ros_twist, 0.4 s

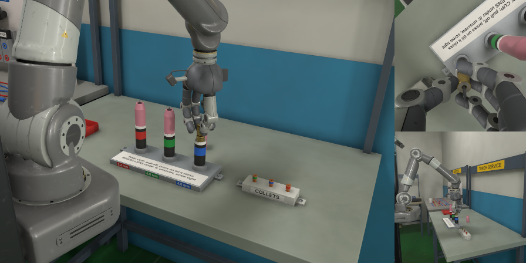R 509 9 149, 0 0 -100, 45 89 0, 15, tips 0 -14 174, 30 3 173, 0 24 179, -30 3 173. Camera -243 -601 570, 70 58 -41, 65 -76 3

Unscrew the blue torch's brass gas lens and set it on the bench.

twist: {linear: {x: 0.009, y: 0.000, z: 0.001}, angular: {x: -0.01, y: 0.00, z: 1.87}}
gripper: {position: 0.000}
thumb: {thumb_x: 0.000, thumb_y: -0.003, thumb_z: 0.003}
index: {index_x: 0.000, index_y: 0.000, index_z: 0.000}
middle: {middle_x: 0.000, middle_y: 0.000, middle_z: 0.000}
ring: {ring_x: 0.000, ring_y: 0.003, ring_z: 0.000}
